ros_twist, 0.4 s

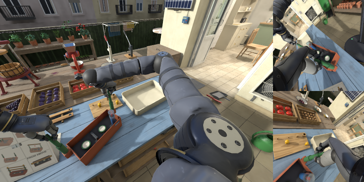R 571 -286 241, 0 0 -100, 45 -89 0, 8, tips 14 31 124, 24 52 125, 6 58 126, -10 43 56, -22 42 50. L 518 47 243, 0 -1 -100, 37 93 -1, 4, tips 15 -37 124, 24 -64 126, 6 -49 124, -10 -43 56, -22 -41 51. Base. Head -46 40. Camera 109 -61 682, 53 -55 -65, -72 -69 0

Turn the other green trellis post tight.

right_twist: {linear: {x: 0.002, y: 0.001, z: -0.003}, angular: {x: -0.01, y: 0.00, z: -1.86}}
right_gripper: {position: 0.000}
right_thumb: {thumb_x: 0.000, thumb_y: 0.000, thumb_z: 0.000}
right_index: {index_x: 0.000, index_y: 0.000, index_z: 0.000}
right_middle: {middle_x: 0.000, middle_y: 0.000, middle_z: 0.000}
right_ring: {ring_x: 0.000, ring_y: 0.000, ring_z: 0.000}
right_little: {little_x: 0.000, little_y: 0.000, little_z: 0.000}
left_twist: {linear: {x: 0.002, y: -0.003, z: -0.001}, angular: {x: -0.01, y: 0.00, z: -1.79}}
left_gripper: {position: 0.000}
left_thumb: {thumb_x: 0.000, thumb_y: 0.000, thumb_z: 0.000}
left_index: {index_x: 0.000, index_y: 0.000, index_z: 0.000}
left_middle: {middle_x: -0.001, middle_y: 0.002, middle_z: -0.004}
left_ring: {ring_x: 0.000, ring_y: 0.000, ring_z: 0.000}
left_little: {little_x: 0.000, little_y: 0.000, little_z: 0.000}
cmd_vel: {linear: {x: 0.000, y: 0.000}, angular: {z: 0.000}}
head: {pan: 0.00, tilt: 0.00}
